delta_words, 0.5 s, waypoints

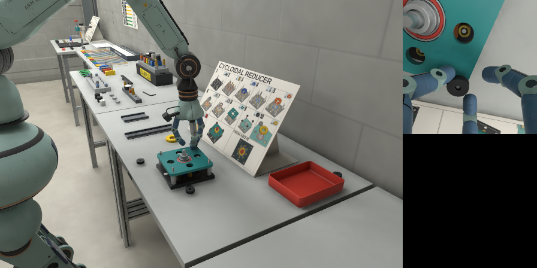R -37 438 888, 2 100 0, -27 0 96, 36, tips 0 -28 147, 22 12 147, -21 12 147. Base. Camera 1305, 0 42 91, 100 0 0

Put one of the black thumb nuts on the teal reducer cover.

R right 2 down 1 away 2 tipnear 1 ccw 66 close 3t500505499i499500500m499500500 B500500500
